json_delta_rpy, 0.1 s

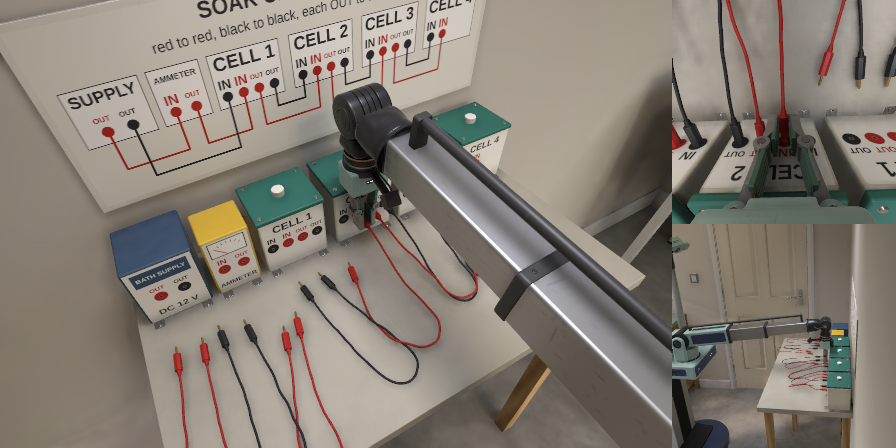R 921 29 73, 0 0 -100, 0 100 0, 11. Base. Camera 441 306 629, 64 -29 -72, -47 -88 -6

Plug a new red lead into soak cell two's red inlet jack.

{"arm": {"position": {"x": 2.1, "y": 0.0, "z": 0.0}, "grip": 0.00}}
